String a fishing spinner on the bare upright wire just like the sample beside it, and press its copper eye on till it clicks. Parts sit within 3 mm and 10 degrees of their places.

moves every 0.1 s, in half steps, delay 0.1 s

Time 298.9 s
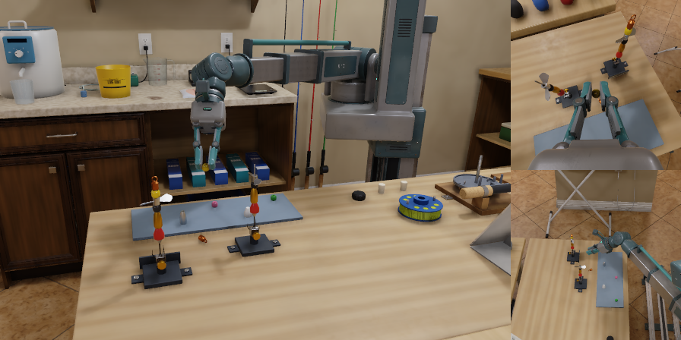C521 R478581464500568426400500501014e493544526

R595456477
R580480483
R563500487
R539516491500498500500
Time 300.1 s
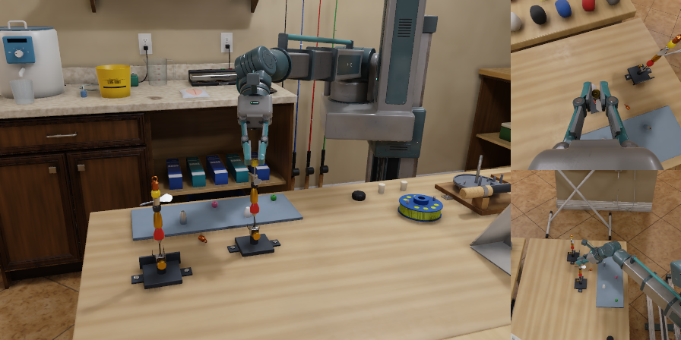C521 R501577459500568426400500500014e513541522

R500512500
R500524500
R500526500
R500520500500500500518
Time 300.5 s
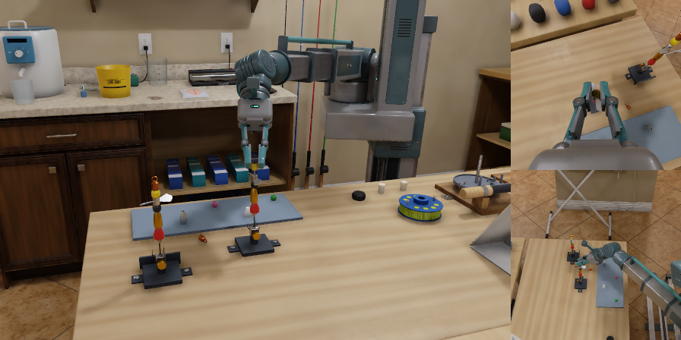C521 R501580459500568426400500500014e513543522

R500510500
hold
hold
hold
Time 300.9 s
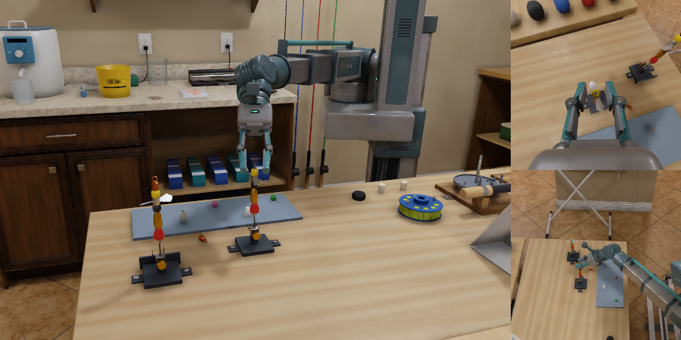C521 R501582459500568426400500500032e513545522

hold
R500480522500500500494
R498460544
R493450562506498501500
R483462562511494502500
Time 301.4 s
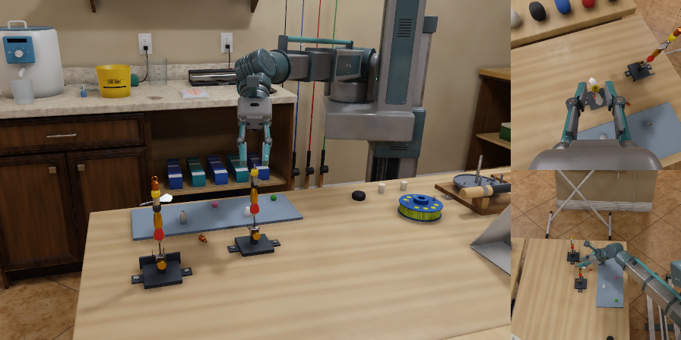C521 R501578463500568426400500500028e513543525

R464496540523486506500
R448532520532480508500
R442558500537476509500
R441570491538476511500
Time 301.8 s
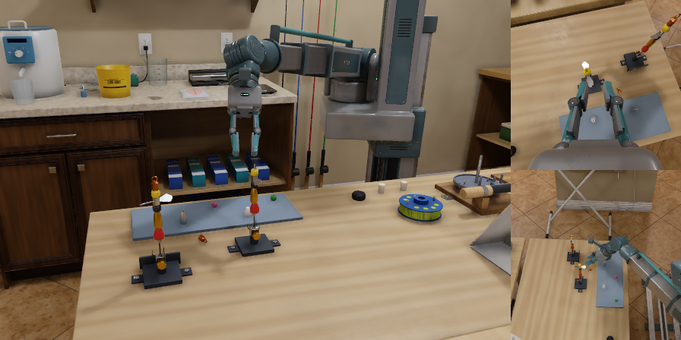C521 R494578470504578437400497491026e507537528

R448574487538476511500
R451576484538476511500
R456576481538476511500
R461578478541476511500
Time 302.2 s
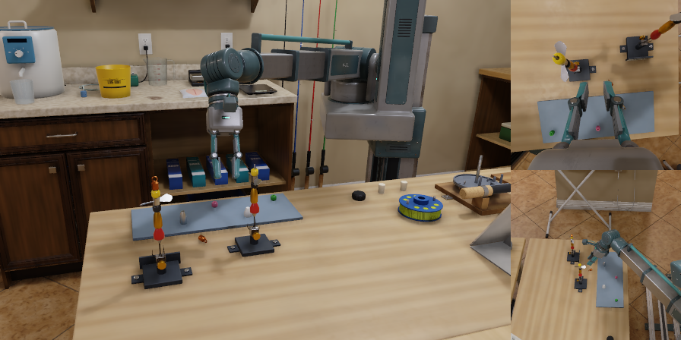C521 R485591468506590457403495475026e496541515

R465578476541476511500
R468580473538476511500
R471582474538478511500
R475580476538478511500
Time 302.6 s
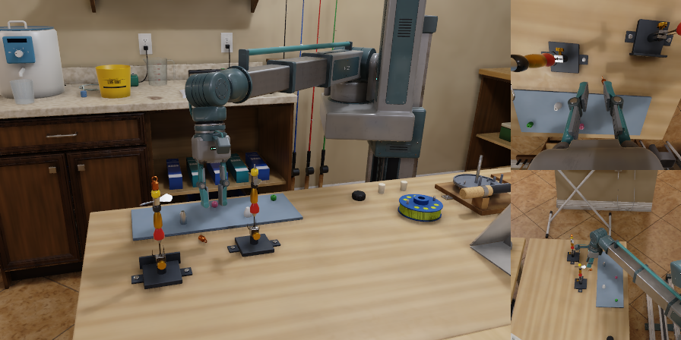C521 R479605464504598481409496460026e490549498

R482572481532482508500
R487560487522486507500
R492544496
R496526498
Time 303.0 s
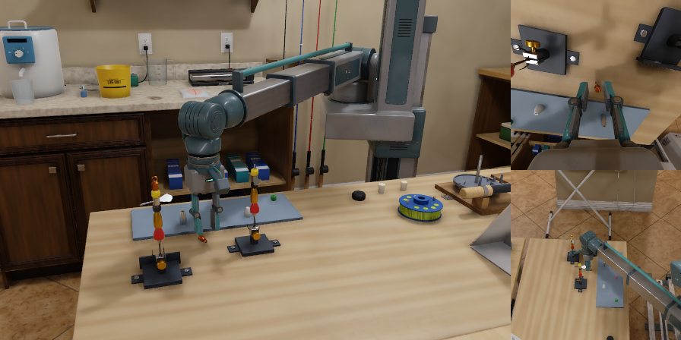C521 R475618460501600499413500450026e488559483

R499512498
hold
R502502499502500499500
hold
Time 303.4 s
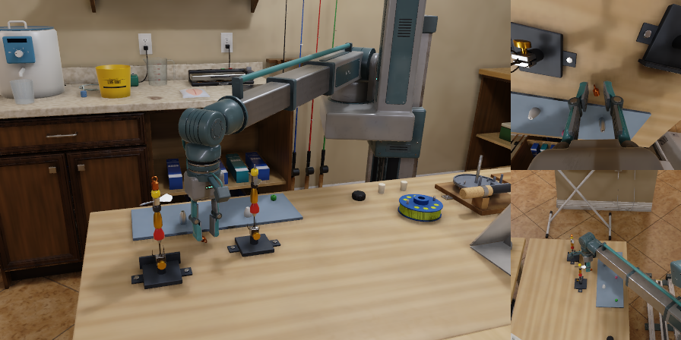C521 R475620460500600499414500449026e488562482

R500500500
R500500500500498500500
R501502502500490500500
R504506502500480500500
